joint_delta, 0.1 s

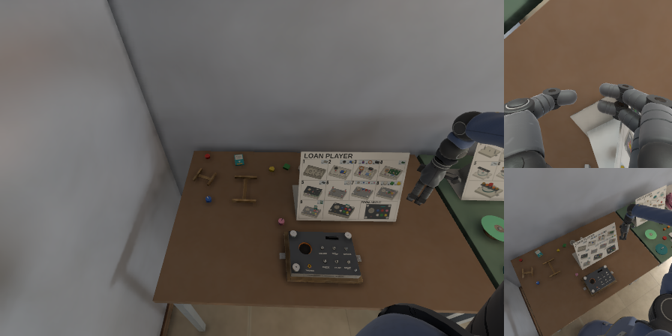R joints 74 80 -104 79 -60 3 -39, 567 -830 91, -1 1 -100, -64 77 1, 33, tips 0 -29 158, 15 27 160, -15 27 160. Torso joints 908. Base. Camera 132 -30 923, 66 -15 -74, -23 -97 -1

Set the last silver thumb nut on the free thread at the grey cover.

R492451503406502526465500t500500500i500500500m500500500 B500500500
